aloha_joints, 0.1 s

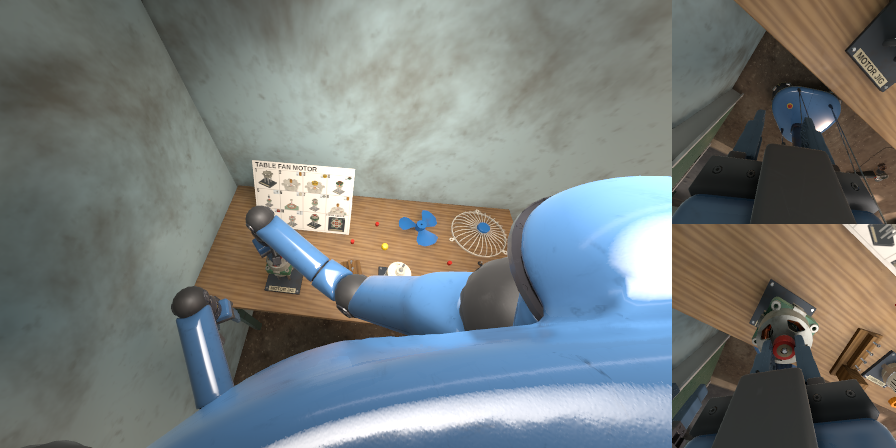R joints -31 23 77 0 -100 16, 505 40 989, 1 0 -100, 25 -97 0, 31. L joints 6 -12 113 0 -101 -5, 355 242 950, 0 0 -100, 2 -100 0, 52. Torso joints 845. Base. Camera 91 -25 1758, 51 -19 -84, -35 -94 0
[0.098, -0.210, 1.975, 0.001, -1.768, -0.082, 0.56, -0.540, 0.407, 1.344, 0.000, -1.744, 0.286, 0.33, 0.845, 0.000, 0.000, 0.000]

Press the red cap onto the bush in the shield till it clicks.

[0.099, -0.201, 1.967, 0.002, -1.772, -0.082, 0.56, -0.535, 0.411, 1.294, 0.010, -1.706, 0.281, 0.00, 0.844, 0.000, 0.000, 0.000]
